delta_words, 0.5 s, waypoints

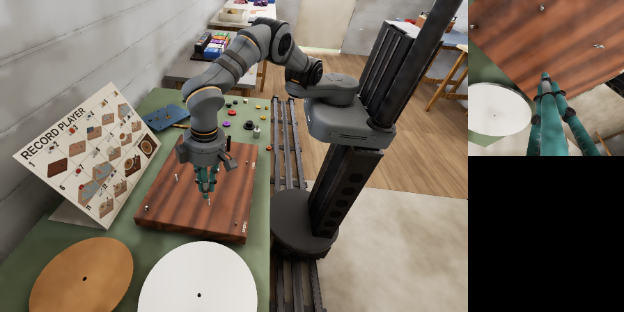R -51 534 459, 0 100 0, -2 0 100, 19. Base. Camera 651, 4 66 75, 100 -6 0

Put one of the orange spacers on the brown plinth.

R right 8 down 15 near 6 tipaway 0 close 19 B500500500
